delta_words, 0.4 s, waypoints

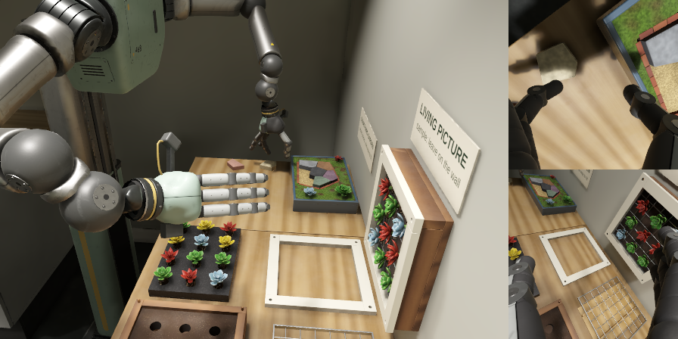R -42 366 560, 68 37 64, 73 -42 -54, 126, tips 0 -75 145, 23 74 147, 0 74 147, -23 74 147. L 89 640 1262, 19 98 -2, 74 -16 -66, 66, tips 0 43 145, 23 -99 133, 0 -41 146, -23 -102 129. Base. Camera 721, 1 49 87, 100 -1 0

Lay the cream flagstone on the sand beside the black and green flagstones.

R right 1 tipaway 0 L left 27 down 31 away 32 tipaway 2 cw 1 tipleft 11 open 1t500500500i500496495m500500500r500501501 B500500500
